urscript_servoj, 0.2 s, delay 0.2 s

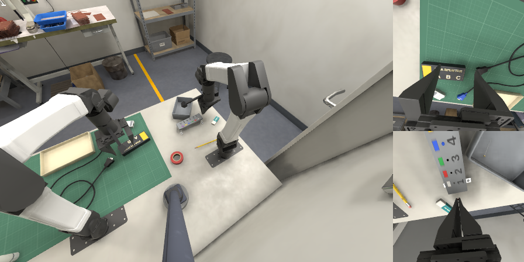R joints -9 -6 123 61 98 81, 299 -320 59, 0 -14 -99, 100 -1 0, 3. L joints 38 13 93 77 90 42, 268 102 111, -5 3 -100, -7 100 3, 75. Camera -100 -36 632, 46 -28 -84, -52 -86 0
servoj([-0.1650, -0.0966, 2.1477, 1.0635, 1.7084, 1.4115]) # right
rq_move(245) # right
servoj([0.6554, 0.2312, 1.6168, 1.3504, 1.5661, 0.7276]) # left
rq_move(0) # left

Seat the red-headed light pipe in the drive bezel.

servoj([-0.1591, -0.1281, 2.0814, 1.1354, 1.7205, 1.3626]) # right
rq_move(254) # right
